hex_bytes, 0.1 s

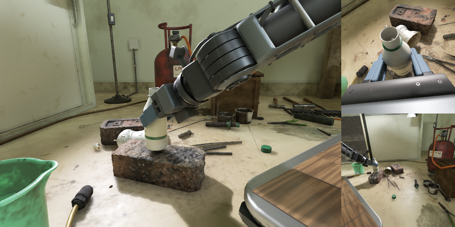R -37 132 441, -54 57 62, 75 0 66, 54. Camera 291, -1 27 96, 100 2 0

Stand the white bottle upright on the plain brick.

7F87FE8008008008007C6
